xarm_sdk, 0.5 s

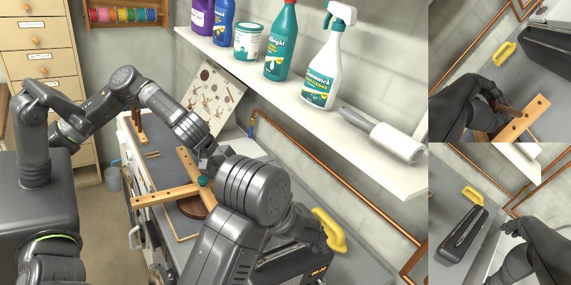R 439 -401 333, 0 0 -100, 100 0 0, 96, tips 15 -12 123, 21 106 124, 4 106 125, -13 107 122, -28 104 102. L 491 -131 204, -1 0 -100, -96 27 1, 8, tips 16 -37 125, 22 -61 122, 4 -60 120, -10 -40 66, -21 -39 60. Base. Camera 167 -611 762, 41 72 -57, 89 -44 8
right.set_servo_cartesian([438.5, -401.2, 332.7, -179.9, -0.1, 90.0])
right.set_gripper_position(850)
right.move_thumb(15.0, -12.0, 123.1)
right.move_index(21.1, 105.6, 124.2)
right.move_middle(3.9, 106.3, 125.3)
right.move_ring(-12.5, 106.7, 121.6)
right.move_little(-28.1, 104.4, 102.2)
left.set_servo_cartesian([491.5, -131.0, 204.2, 179.5, 0.1, -105.4])
left.set_gripper_position(75)
left.move_thumb(16.1, -36.8, 124.6)
left.move_index(22.4, -60.6, 121.6)
left.move_middle(4.2, -59.9, 119.7)
left.move_ring(-9.9, -40.0, 65.9)
left.move_little(-21.4, -38.8, 59.6)
base.move(0.0, 0.0, 0.0)

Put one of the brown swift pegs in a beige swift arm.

right.set_servo_cartesian([438.4, -401.2, 332.8, -179.8, 0.0, 90.0])
left.set_servo_cartesian([490.4, -134.5, 200.6, 178.7, 0.3, -105.4])
left.set_gripper_position(0)
left.move_thumb(15.5, -45.9, 121.9)
left.move_index(21.4, -57.4, 120.6)
left.move_middle(4.7, -55.2, 117.3)
left.move_ring(-9.9, -40.0, 65.5)
left.move_little(-21.2, -38.8, 59.7)
base.move(0.0, -0.1, 0.0)
